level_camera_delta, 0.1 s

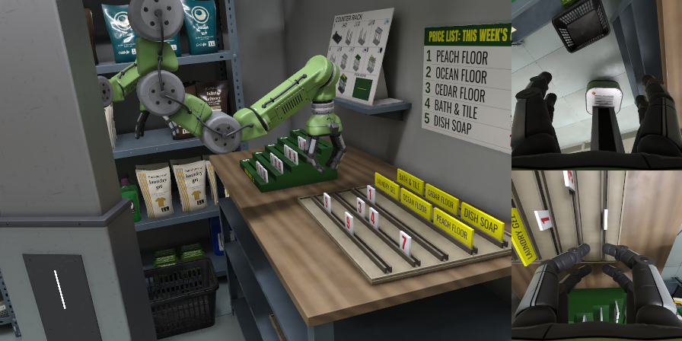R 160 369 1128, 0 100 1, -97 1 -23, 17, tips 19 -17 147, 18 16 146, -18 16 146, -18 -16 146. L -410 335 1594, 0 100 0, 98 0 -19, 126, tips 18 74 147, 18 -74 147, -18 -74 147, -18 74 147. Base. Camera 503, -3 31 95, 100 9 0

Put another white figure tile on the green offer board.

R506509443499501500501t500500500i500500500m500500500r500500500 L500500500500500500500 B500500500
